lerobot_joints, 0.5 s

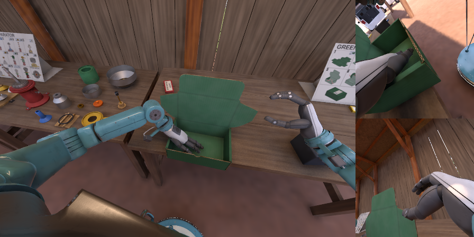R joints 41 48 -47 86 6 41 103, 541 -154 1018, 7 99 -12, 73 3 68, 54, tips 16 14 125, 21 81 125, 4 84 125. L joints 40 37 -49 101 68 -70 -33, 423 130 777, -9 8 -99, -22 97 10, 31, tips 55 -104 74, 27 -142 97, 4 -157 98. Torso joints 283. Base. Head 20 50. Camera 148 26 1334, 61 22 -76, 34 -94 0
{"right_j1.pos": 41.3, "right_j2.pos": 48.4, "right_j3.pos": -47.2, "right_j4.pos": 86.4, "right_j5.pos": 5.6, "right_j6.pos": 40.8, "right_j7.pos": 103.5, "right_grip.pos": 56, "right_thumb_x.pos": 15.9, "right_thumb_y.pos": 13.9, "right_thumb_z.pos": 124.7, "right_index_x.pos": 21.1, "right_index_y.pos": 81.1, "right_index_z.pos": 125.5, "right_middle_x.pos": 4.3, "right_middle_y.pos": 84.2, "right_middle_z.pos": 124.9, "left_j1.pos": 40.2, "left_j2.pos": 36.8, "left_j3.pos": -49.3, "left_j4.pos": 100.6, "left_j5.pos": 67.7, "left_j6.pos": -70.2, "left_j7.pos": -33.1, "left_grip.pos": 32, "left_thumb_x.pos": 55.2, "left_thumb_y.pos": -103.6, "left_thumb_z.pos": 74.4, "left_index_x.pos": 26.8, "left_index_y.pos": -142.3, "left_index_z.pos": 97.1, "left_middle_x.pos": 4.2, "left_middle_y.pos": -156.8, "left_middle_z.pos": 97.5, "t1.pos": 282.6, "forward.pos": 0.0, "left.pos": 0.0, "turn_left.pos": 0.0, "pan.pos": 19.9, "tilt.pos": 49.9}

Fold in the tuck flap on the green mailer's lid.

{"right_j1.pos": 52.7, "right_j2.pos": 40.0, "right_j3.pos": -54.9, "right_j4.pos": 82.8, "right_j5.pos": -1.3, "right_j6.pos": 37.8, "right_j7.pos": 107.7, "right_grip.pos": 69, "right_thumb_x.pos": 15.5, "right_thumb_y.pos": 5.8, "right_thumb_z.pos": 124.1, "right_index_x.pos": 21.0, "right_index_y.pos": 87.0, "right_index_z.pos": 125.2, "right_middle_x.pos": 4.4, "right_middle_y.pos": 87.6, "right_middle_z.pos": 125.1, "left_j1.pos": 41.5, "left_j2.pos": 35.5, "left_j3.pos": -51.2, "left_j4.pos": 98.9, "left_j5.pos": 65.4, "left_j6.pos": -72.8, "left_j7.pos": -30.9, "left_grip.pos": 17, "left_thumb_x.pos": 55.9, "left_thumb_y.pos": -103.7, "left_thumb_z.pos": 74.4, "left_index_x.pos": 26.6, "left_index_y.pos": -143.3, "left_index_z.pos": 96.6, "left_middle_x.pos": 0.6, "left_middle_y.pos": -135.4, "left_middle_z.pos": 118.3, "t1.pos": 282.1, "forward.pos": 0.0, "left.pos": -0.1, "turn_left.pos": 0.0, "pan.pos": 19.8, "tilt.pos": 49.9}
